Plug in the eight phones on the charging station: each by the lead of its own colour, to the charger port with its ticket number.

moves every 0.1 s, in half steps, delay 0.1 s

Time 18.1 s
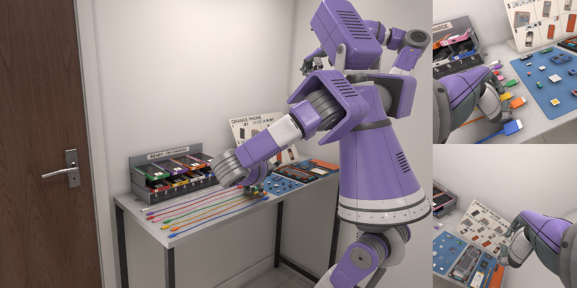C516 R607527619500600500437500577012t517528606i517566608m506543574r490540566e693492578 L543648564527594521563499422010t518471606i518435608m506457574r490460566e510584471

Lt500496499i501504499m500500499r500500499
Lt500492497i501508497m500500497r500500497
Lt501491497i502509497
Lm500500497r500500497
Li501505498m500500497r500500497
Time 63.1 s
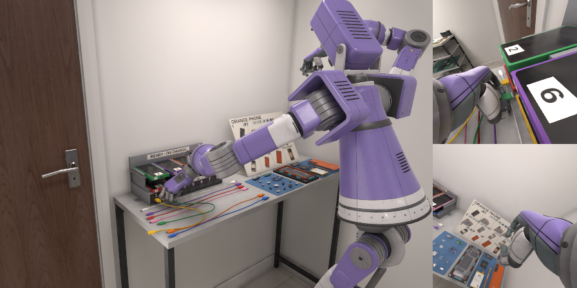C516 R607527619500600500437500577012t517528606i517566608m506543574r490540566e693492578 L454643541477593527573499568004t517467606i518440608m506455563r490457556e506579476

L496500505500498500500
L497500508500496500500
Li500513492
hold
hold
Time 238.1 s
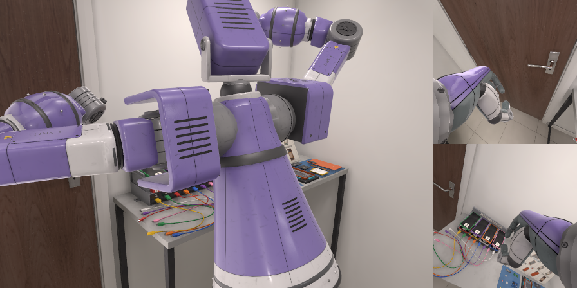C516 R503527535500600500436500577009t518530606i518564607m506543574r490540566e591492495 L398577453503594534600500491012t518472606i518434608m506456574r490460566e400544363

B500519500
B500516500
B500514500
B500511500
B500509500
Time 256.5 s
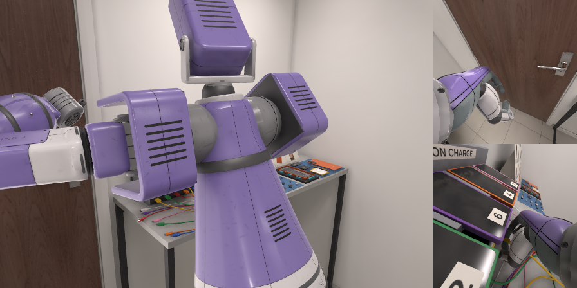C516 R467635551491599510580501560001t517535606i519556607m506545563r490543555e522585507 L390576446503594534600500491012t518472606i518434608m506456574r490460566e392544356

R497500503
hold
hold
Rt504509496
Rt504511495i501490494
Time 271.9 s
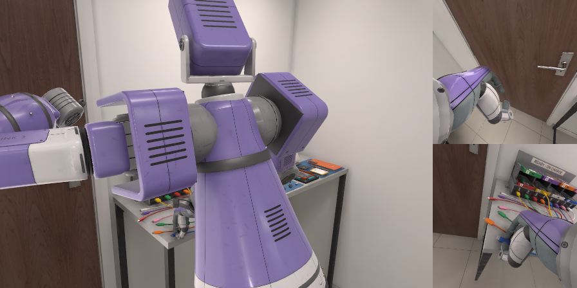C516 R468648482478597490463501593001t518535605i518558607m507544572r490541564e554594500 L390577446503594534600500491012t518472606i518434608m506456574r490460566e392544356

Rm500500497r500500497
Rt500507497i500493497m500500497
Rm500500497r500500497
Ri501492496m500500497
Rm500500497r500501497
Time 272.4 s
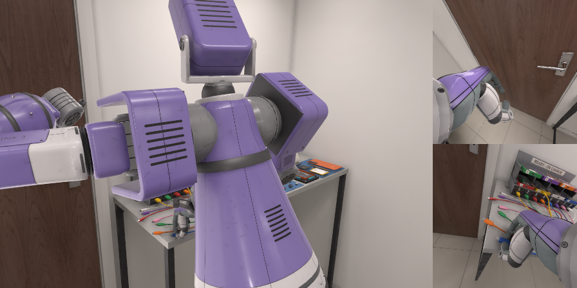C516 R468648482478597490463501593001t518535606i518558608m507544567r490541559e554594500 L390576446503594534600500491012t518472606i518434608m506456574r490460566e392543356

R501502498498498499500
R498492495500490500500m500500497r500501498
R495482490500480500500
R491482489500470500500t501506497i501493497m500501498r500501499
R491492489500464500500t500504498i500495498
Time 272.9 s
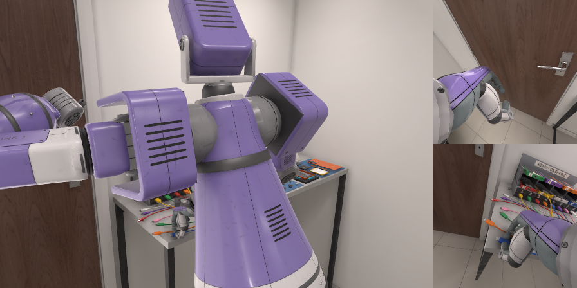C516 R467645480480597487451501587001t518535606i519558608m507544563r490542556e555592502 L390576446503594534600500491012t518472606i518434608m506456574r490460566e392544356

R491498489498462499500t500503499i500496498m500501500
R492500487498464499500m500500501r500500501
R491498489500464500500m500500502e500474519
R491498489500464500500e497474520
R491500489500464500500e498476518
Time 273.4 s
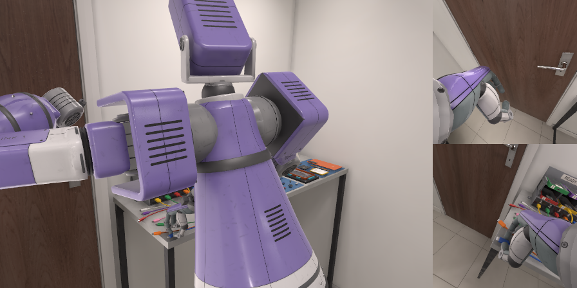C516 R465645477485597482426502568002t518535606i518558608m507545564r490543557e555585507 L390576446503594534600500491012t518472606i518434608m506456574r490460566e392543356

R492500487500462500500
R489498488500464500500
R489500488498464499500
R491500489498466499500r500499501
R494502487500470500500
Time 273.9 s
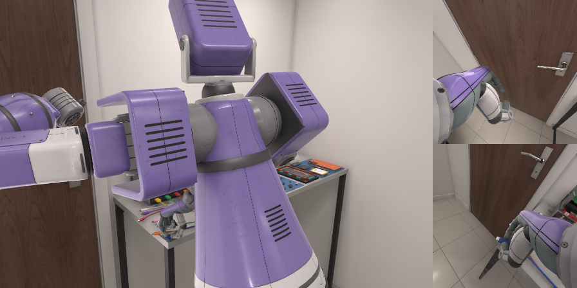C516 R463645473493597478408502539002t518535606i518558608m507545565r490543557e553580511 L390576446503594534600500491012t518472606i518434608m506456574r490460566e392543356

R492512487499480502500
R494522487498490499500
R497516490498496499500
hold
hold
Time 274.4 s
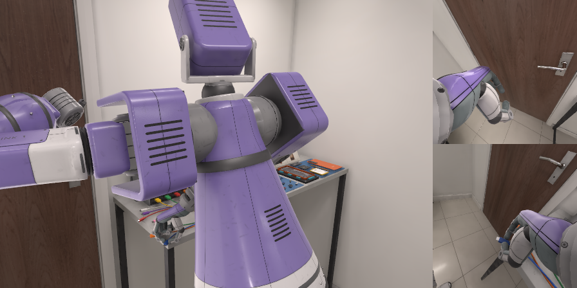C516 R461648470496597476403502526002t518535606i518558608m507545565r490542558e551580511 L390576446503594534600500491012t518472606i518434608m506456574r490460566e392543356

hold
hold
hold
hold
Rt500503499i500498499
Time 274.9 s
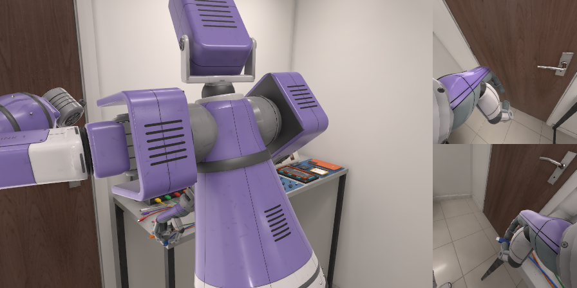C516 R461648470496597476404502526002t518535606i518558608m507545565r490542558e551580511 L390576446503594534600500491012t518472606i518434608m506456574r490460566e392543356

Rt500501500i500499500
Rt500499500i500501500
Rt500498500i500501500
Rt500497500i500502500
Rt500497501i500503500
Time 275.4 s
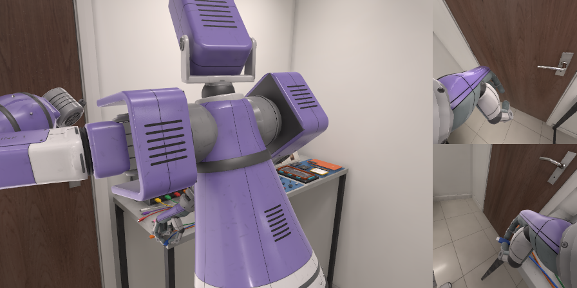C516 R461648470496597476404502526004t518533606i518559608m507545565r490542558e551580511 L390576446503594534600500491012t518472606i518434608m506456574r490460566e392543356

Rt500497500
Rt500499500i499503500m500499504r500499504
R500502500m500499506r500499505
R501506503t500501500m500499507r500499506
R501508503
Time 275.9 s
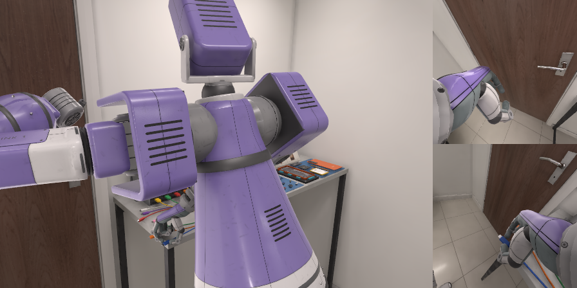C516 R461648470496597476404502526008t518531607i518563608m507544570r490541562e551580511 L390576446503594534600500491012t518472606i518434608m506456574r490460566e392543356

hold
R500502500
Rm499500501r500500501
Ri500500499
Rt500503500i501496500m500500501r500500501
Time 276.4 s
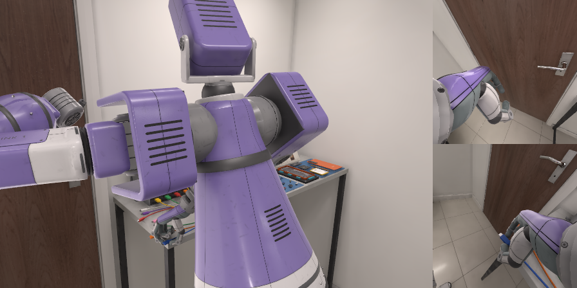C516 R462649471496597476404502526007t518531607i518563608m506543573r490540565e551581511 L390576446503594534600500491012t518472606i518434608m506456574r490460566e392543356

Rt500505500i501495500
Ri501495500
Rt500500499i500498498
Rt501503497i501495496m500500498r500500498
Rt501507495i501492495m500500497r500500497
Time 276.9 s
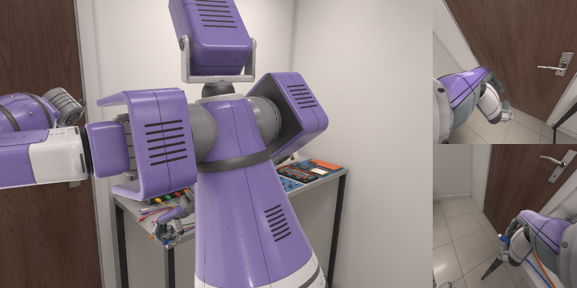C516 R462649471496597476404502526003t517534606i518559607m507543573r490540566e551581511 L390576446503594534600500491012t518472606i518434608m506456574r490460566e392543356

Rt501509496i501492496m500500497
Rt501509497i501492497m500500497r500500497
Rm500500497r500500497
Ri502492496m500500497
Rt502509496i502491496m500500497r500500497
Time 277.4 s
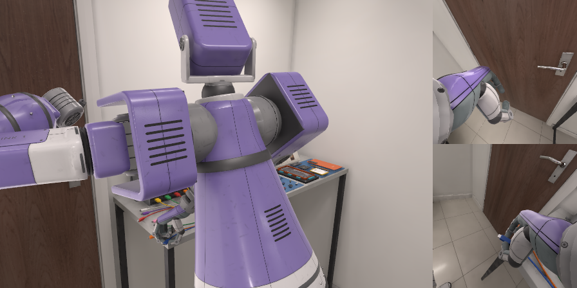C516 R462649471496597476404502526000t517536606i518558607m507543569r490540561e551581511 L390576446503594534600500491012t518472606i518434608m506456574r490460566e392543356

R499496502m500500497
R500480506500506500500
R498466512500514500500i501491495m500500497r500501498e504488508
R498468523500524500500e507492505
R498476531500532500500e509500499
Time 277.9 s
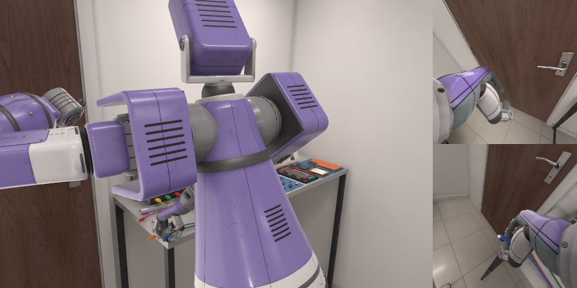C516 R461645473494597476406502533000t517536605i519558608m507543564r490541558e552579512 L390577446503594534600500491012t518472606i518434608m506456574r490460566e392544356

R496478535500538500500m500502499r500501499
R496480535500538500500
R496480535502536501500
R496480535502536501500
R496480535500536500500
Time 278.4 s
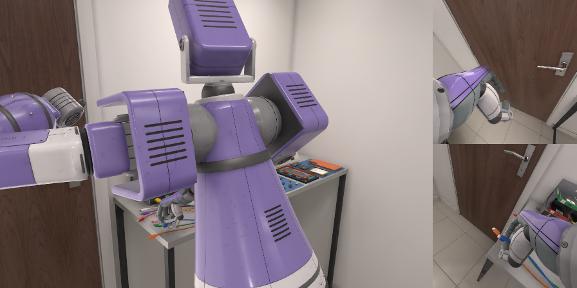C516 R460639482486597480422502563001t517536606i519558608m507545563r490542556e553581511 L390576446503594534600500491012t518472606i518434608m506456574r490460566e392544356

R496480535501538498500
R498482535501538498500e485502501
R500482536500536500500
R501482539500536500500
R506484544500538500500
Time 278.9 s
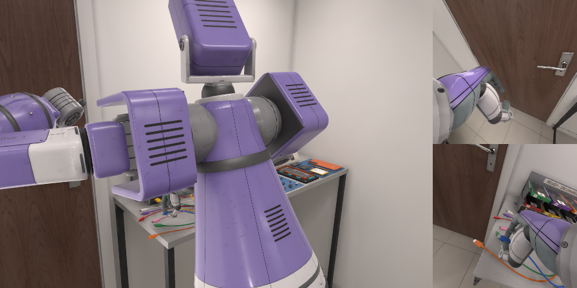C516 R460633492480597486449502586001t517536606i519558608m507545563r490542556e550582511 L390576446503594534600500491012t518472606i518434608m506456574r490460566e392543356

R511486548502536501500
R518488553503536499500
R529490563501536498500
R540494573500536500500e527480507
R550498583500538500500e535474508
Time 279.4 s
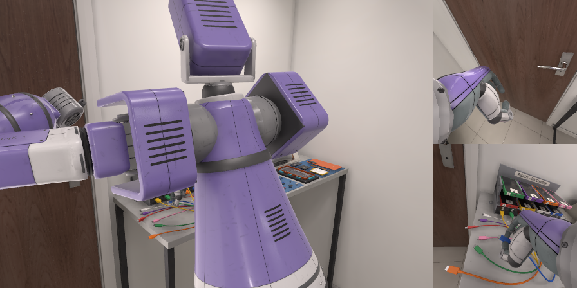C516 R465630507477597493481502598001t517536606i519558608m507545563r490542556e554580511 L390577446503594534600500491012t518472606i518434608m506456574r490460566e392544356

R554498589500538500500e539476505
R554498589500538500500e537478502
R554500589500536500500e531478502
R554500589503536499500e527478501
R555500587503536499500
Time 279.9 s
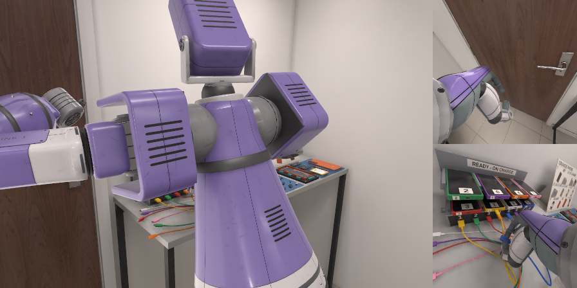C516 R481630534476597503519502598001t517536606i519558608m507545563r490542556e563574512 L390576446503594534600500491012t518472606i518434608m506456574r490460566e392544356

R555498587500538500500
R556500589500538500500
R554498589501536498500
R554500589501538498500
R548502587502538501500e491492507
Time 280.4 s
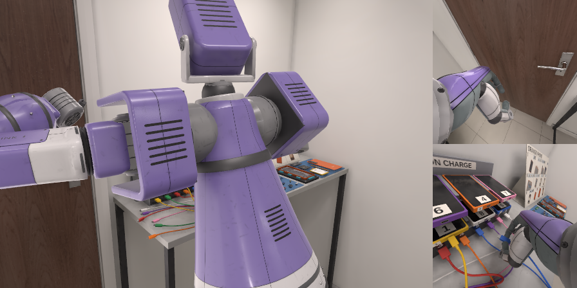C516 R495630556479597510549502587001t517536606i519558608m507545563r490542556e566571512 L390576446503594534600500491012t518472606i518434608m506456574r490460566e392543356

R542508580502536501500
R528518571500534500500
R515524556500530500500
R506522538501522498500
R502516526503516499500
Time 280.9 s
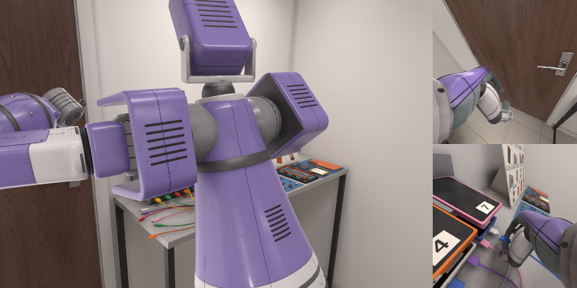C516 R504634575482597516573503568001t517536605i519558608m507545563r490542556e558573514 L390576446503594534600500491012t518472606i518434608m506456574r490460566e392543356

R500508513
hold
R500500500500500500500
hold
Rt503509496r500501499
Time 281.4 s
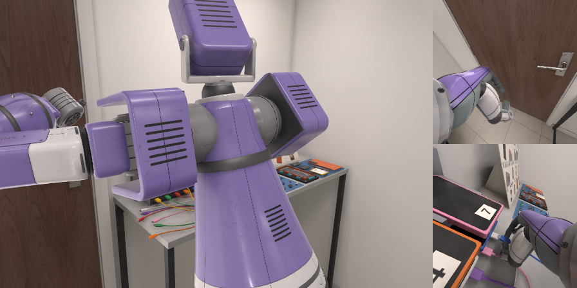C516 R504635577483597517577502564001t517536605i519558608m507545563r490542556e556574514 L390576446503594534600500491012t518472606i518434608m506456574r490460566e392543356

R498498499501498498500
R495498502504496495500
R494498506507492492500
R494500506508490490500
R492500506508490490500
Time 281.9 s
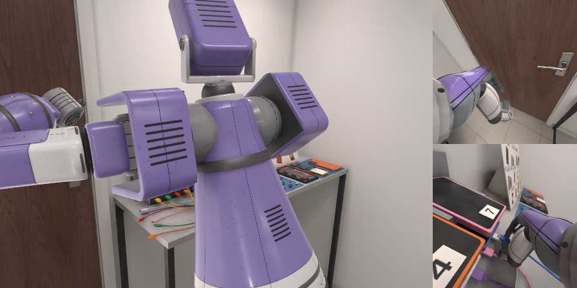C516 R503635578488597520573495568001t519536606i519558608m507545563r490543555e554574514 L390576446503594534600500491012t518472606i518434608m506456574r490460566e392543356

R492500504507494492500
R494500504506496496500
R495500507503500497500
R495500507
R494498506500506500500
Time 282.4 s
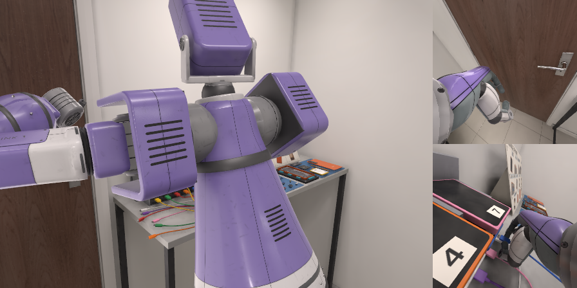C516 R502635580492597524571489569001t518536606i519558608m507545563r490543555e551575514 L390576446503594534600500491012t518472606i518434608m506456574r490460566e392543356

R494498506500508500500
hold
hold
hold
R496500505499502502500t504511495i502489493
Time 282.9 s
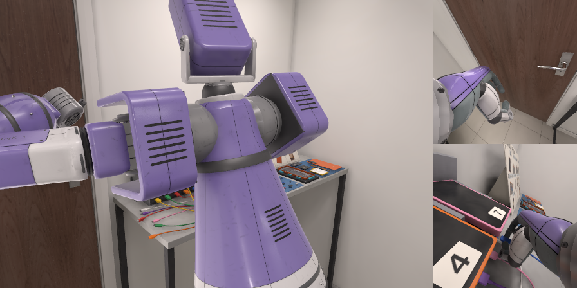C516 R501635580493597524574489567001t518536605i519558608m507545563r490543555e549575514 L390576446503594534600500491012t518472606i518434608m506456574r490460566e392543356

Ri502488493
R494500506500502500500t503512495i501487493
R492500506500502500500i499487492
Rt504511495
hold
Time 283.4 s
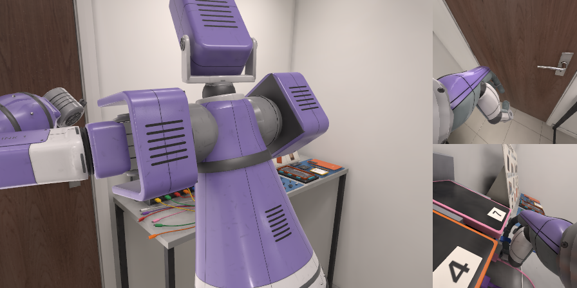C516 R502635581493597524575489565000t516537605i522557608m507545563r490543555e549575514 L390576446503594534600500491012t518472606i518434608m506456574r490460566e392543356

hold
hold
hold
R489500502500500500500t506513493i500485490
R487500502500502500500t506515492i500484489
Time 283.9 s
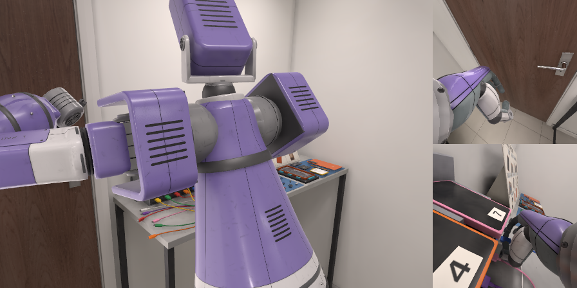C516 R501635581493597524575489565000t517537605i521557608m507545563r490543555e548575514 L390576446503594534600500491012t518472606i518434608m506456574r490460566e392543356

R486500504500504500500
R487498506500504500500i502484490
R489498509499504502500t505515493
R486498510499504502500
hold
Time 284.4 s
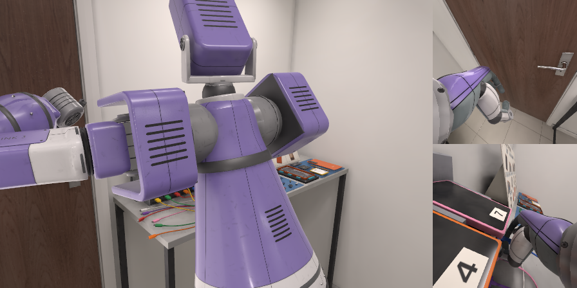C516 R500635581494597524579489561000t518537605i519557607m507545563r490543555e545576514 L390576446503594534600500491012t518472606i518434608m506456574r490460566e392543356

R489500509500502500500
hold
hold
hold
R489498509500500500500t506519489i504481487
R487498508500502500500t506520488i504480486
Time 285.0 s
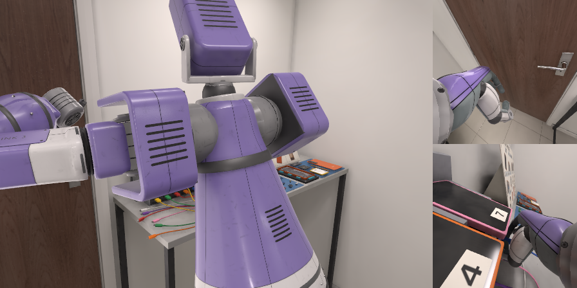C516 R500635581495597524579489560000t518537605i519557607m507545563r490543555e544576515 L390576446503594534600500491012t518472606i518434608m506456574r490460566e392543356

R486498510499504502500
R485498512499504502500
R485498512500504500500t503520488
R485498512
hold
